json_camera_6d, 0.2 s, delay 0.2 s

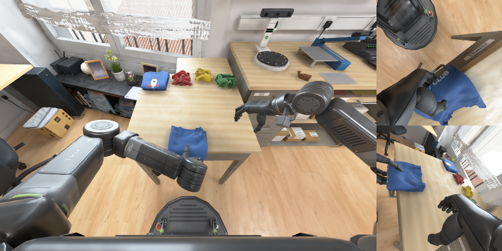R 240 -6 530, 1 59 80, -71 -57 42, 70, tips 15 4 125, 21 89 125, 4 89 125, -13 90 122, -27 92 108. L -5 112 569, 0 -55 84, 0 -84 -55, 35, tips 15 -24 124, 21 -73 125, 4 -76 125, -13 -72 122, -28 -74 109. Base. Head 0 49. Camera 1325, 0 -60 -80
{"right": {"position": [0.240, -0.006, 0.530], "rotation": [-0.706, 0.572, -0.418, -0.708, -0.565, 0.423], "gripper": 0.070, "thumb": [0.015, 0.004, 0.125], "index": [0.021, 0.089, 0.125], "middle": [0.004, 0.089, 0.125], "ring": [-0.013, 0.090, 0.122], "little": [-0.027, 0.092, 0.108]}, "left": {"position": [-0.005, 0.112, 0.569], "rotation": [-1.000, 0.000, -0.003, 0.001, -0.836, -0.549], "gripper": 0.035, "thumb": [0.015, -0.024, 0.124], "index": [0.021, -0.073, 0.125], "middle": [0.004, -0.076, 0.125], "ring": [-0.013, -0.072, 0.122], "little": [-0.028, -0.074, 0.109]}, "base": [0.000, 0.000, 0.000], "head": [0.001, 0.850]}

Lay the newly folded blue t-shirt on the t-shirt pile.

{"right": {"position": [0.241, -0.006, 0.530], "rotation": [-0.706, 0.572, -0.418, -0.708, -0.565, 0.423], "gripper": 0.070, "thumb": [0.015, 0.004, 0.124], "index": [0.021, 0.089, 0.125], "middle": [0.004, 0.089, 0.125], "ring": [-0.013, 0.090, 0.122], "little": [-0.027, 0.093, 0.108]}, "left": {"position": [-0.004, 0.116, 0.572], "rotation": [-1.000, 0.001, -0.003, 0.001, -0.836, -0.549], "gripper": 0.007, "thumb": [0.017, -0.042, 0.120], "index": [0.020, -0.060, 0.123], "middle": [0.004, -0.067, 0.123], "ring": [-0.013, -0.066, 0.122], "little": [-0.028, -0.068, 0.109]}, "base": [0.000, 0.000, 0.000], "head": [0.002, 0.850]}
